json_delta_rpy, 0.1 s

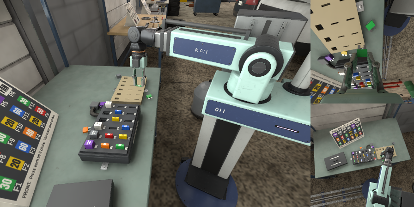R 54 -471 121, 17 5 -98, -21 98 2, 28. Base. Camera 646 -88 537, -71 -35 -62, -44 90 0

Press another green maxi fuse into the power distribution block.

{"arm": {"position": {"x": 26.1, "y": 3.0, "z": 2.4}, "rotation": {"roll": 1.5, "pitch": -5.7, "yaw": 0.7}, "grip": 0.25}}
